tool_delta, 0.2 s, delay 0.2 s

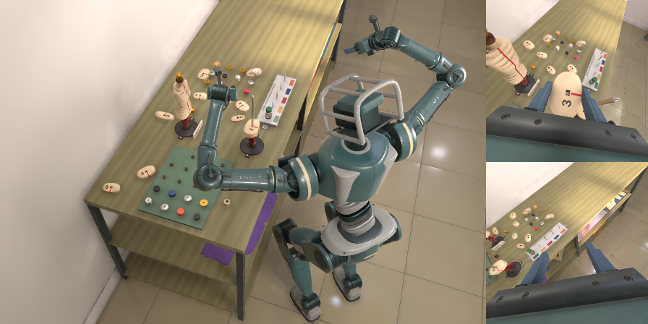R 450 1186 1543, -42 68 60, 82 0 58, 71. L -72 1264 1355, 6 68 73, 100 0 -8, 55. Base. Camera 1585, 0 78 62, 100 0 0

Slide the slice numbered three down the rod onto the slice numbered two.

R500500500 L527587488483500515490 B500500500
